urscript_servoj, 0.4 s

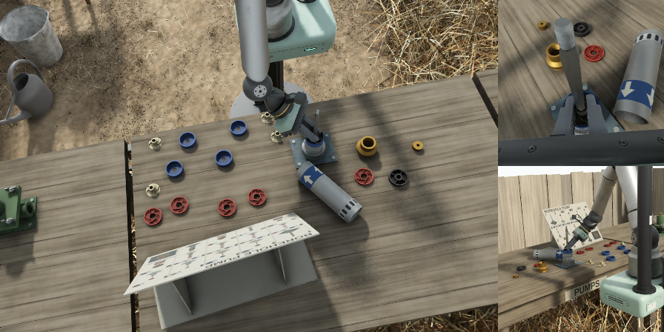R joints 24 26 11 124 72 42 45, 519 34 98, 36 62 -70, 87 -50 0, 14. Torso joints 465. Base. Camera 1102 -171 1124, -45 1 -89, 17 98 -8
servoj([0.4151, 0.4467, 0.1839, 2.1652, 1.2485, 0.7317, 0.7796])
rq_move(222)
set_torso([0.465])
set_base([0.000, 0.000, 0.0000])

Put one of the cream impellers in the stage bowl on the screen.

servoj([0.4049, 0.4410, 0.1769, 2.1617, 1.2258, 0.7223, 0.8062])
rq_move(188)
set_base([0.000, 0.000, -0.0001])
